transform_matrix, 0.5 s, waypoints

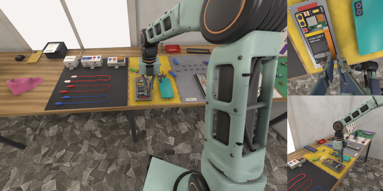R 422 285 59, -12 -6 -99, 40 -92 0, 11. Base. Camera -10 161 595, 57 20 -79, 33 -94 0
matrix: 0.908 0.400 -0.124 0.422 0.396 -0.917 -0.055 0.285 -0.136 0.001 -0.991 0.059; gripper: 0.011
base: 0.000 0.000 0.000

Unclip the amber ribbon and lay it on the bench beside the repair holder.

matrix: 0.906 0.400 -0.140 0.419 0.395 -0.917 -0.061 0.235 -0.153 0.000 -0.988 0.032; gripper: 0.000
